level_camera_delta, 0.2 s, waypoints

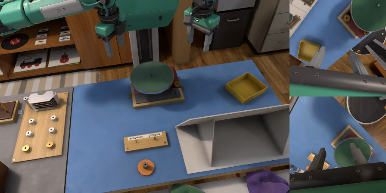R -145 531 697, -1 100 1, 50 0 87, 60. L 154 528 693, 0 100 1, -69 0 73, 60. Base. Camera 784, -5 76 65, 100 7 0

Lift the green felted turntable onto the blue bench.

R512538483499453500500 L459539502500546501500
